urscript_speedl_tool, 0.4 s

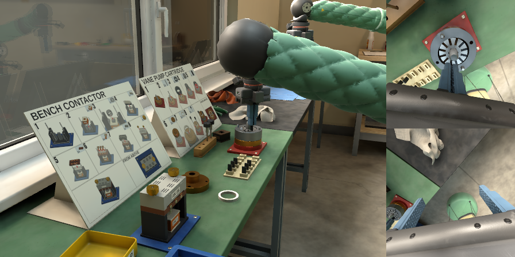R 438 194 1559, 0 100 -1, 87 0 49, 110. L 202 365 1230, 0 100 0, 93 0 36, 3. Camera 474, 0 30 95, 100 1 0

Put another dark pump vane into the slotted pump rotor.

speedl(in_tool([0.000, 0.000, 0.000, 0.00, 0.00, 0.00]), a=5) # right
rq_move(0) # right
speedl(in_tool([0.002, -0.001, 0.023, 0.00, 0.00, 0.00]), a=5) # left
rq_move(255) # left
